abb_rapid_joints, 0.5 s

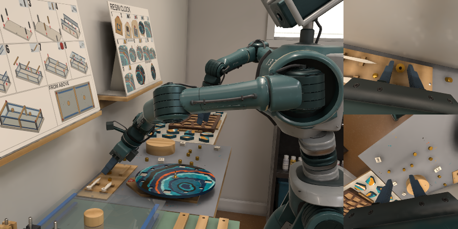R joints 118 69 -123 135 -99 77 -98, 356 -272 143, 19 -6 -98, 29 96 0, 45. L joints 83 11 -111 72 -131 56 84, 626 36 24, 60 1 -80, 1 -100 0, 37. Torso joints 440. Base. Camera 149 1116 482, 23 -95 -22, -97 -24 2
T_ROB_R: MoveAbsJ [118.2,69.5,-123.0,135.4,-99.2,76.9,-97.7], vmax, fine, tool0;
T_ROB_R: g_MoveTo 45.4;
T_ROB_L: MoveAbsJ [82.8,10.9,-111.0,71.9,-131.0,55.5,83.6], vmax, fine, tool0;
T_ROB_L: g_MoveTo 36.8;
Set_torso [439.8];
Set_base [0.0,0.0,0.0];

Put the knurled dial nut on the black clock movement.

T_ROB_L: MoveAbsJ [82.5,10.7,-111.1,71.6,-131.1,55.3,83.6], vmax, fine, tool0;
T_ROB_L: g_MoveTo 10.8;
Set_base [-0.1,-0.1,0.0];
